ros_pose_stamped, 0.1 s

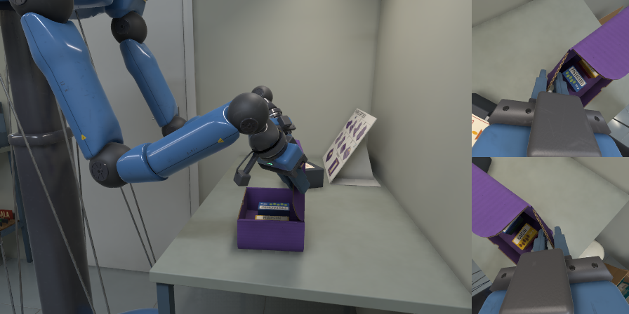R 606 -198 182, 48 46 -75, 70 -71 1, 18. L 616 98 183, 44 -50 -74, -75 -66 0, 18. Base. Camera 528 -884 412, -9 97 -24, 100 9 0
right_pose: {position: {x: 0.6056, y: -0.1979, z: 0.1817}, orientation: {x: -0.865, y: -0.355, z: -0.330, w: 0.131}}
right_gripper: {position: 0.0183}
left_pose: {position: {x: 0.6158, y: 0.0977, z: 0.1830}, orientation: {x: 0.851, y: -0.383, z: 0.326, w: 0.149}}
left_gripper: {position: 0.0184}
base: {forward: 0.0000, left: 0.0000, turn_left: 0.000}

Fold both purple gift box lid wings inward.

right_pose: {position: {x: 0.5987, y: -0.1906, z: 0.1803}, orientation: {x: -0.889, y: -0.285, z: -0.343, w: 0.106}}
right_gripper: {position: 0.0097}
left_pose: {position: {x: 0.6081, y: 0.0911, z: 0.1817}, orientation: {x: 0.879, y: -0.315, z: 0.336, w: 0.123}}
left_gripper: {position: 0.0095}
base: {forward: 0.0001, left: 0.0000, turn_left: 0.000}
